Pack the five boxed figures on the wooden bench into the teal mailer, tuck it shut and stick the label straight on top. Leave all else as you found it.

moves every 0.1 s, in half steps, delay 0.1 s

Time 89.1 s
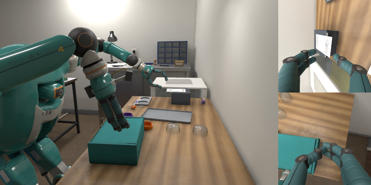C514 R489550373537593502505500400000t500497643i512504646m488504646e403522344 L537559552579559486441580510044t500531646i512470646m488470647e433500602

L501500498500500497500
hold
L500500500500500500500
hold
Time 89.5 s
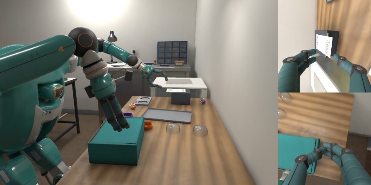C514 R489550373537593502505500400000t500497643i512504646m488505646e403522344 L537559552580559486442581510044t500531646i512470646m488470647e433500602

hold
Rt500498501 L501518496t500495500i500504500m500505500
L503536490500502500500i500505500m500506500
L508542486500504500500t500495500
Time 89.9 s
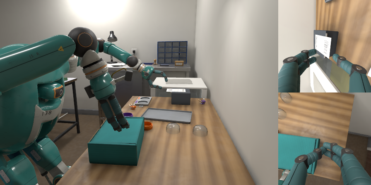C514 R489550373537593502505500400000t500497643i512504646m488505646e403522344 L537563551580559486442581511038t500528646i512473646m488473647e435502602

Ri500502501 L514536488t500495500i500505500m500506500
L519524491t500495500i500505500m500506500
Rt500498500 L524512495t500495500i500505500m500506500e524506488
L524506495t500495500i500505500m500506500
